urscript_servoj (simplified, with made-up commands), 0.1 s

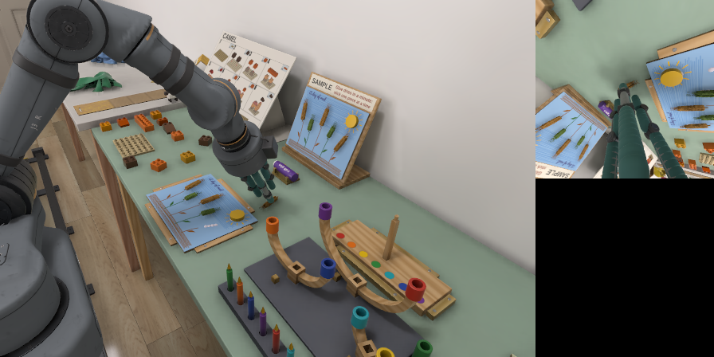R joints -81 92 29 107 29 26 25, 570 127 781, 46 14 -88, -84 -25 -48, 27. Torso joints 572. Base. Camera 179 -456 1276, 47 69 -55, 83 -56 1
servoj([-1.4134, 1.6071, 0.5055, 1.8659, 0.5039, 0.4534, 0.4440])
rq_move(201)
set_torso([0.572])
set_base([0.000, 0.000, 0.0000])

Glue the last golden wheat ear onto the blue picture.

servoj([-1.4042, 1.5747, 0.5623, 1.8358, 0.5272, 0.4108, 0.4715])
set_base([0.000, 0.000, 0.0001])
